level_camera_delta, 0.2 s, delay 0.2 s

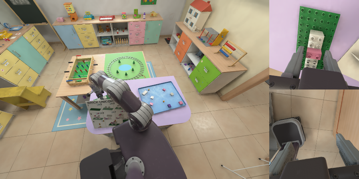R 529 641 -302, 0 100 0, 42 0 -91, 94. L -342 826 460, 1 100 0, 41 -1 -91, 45. Base. Head 65 56. Camera 1673, 0 83 56, 100 0 0

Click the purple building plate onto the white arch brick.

R500500500 L533467507500493500500 B500500500
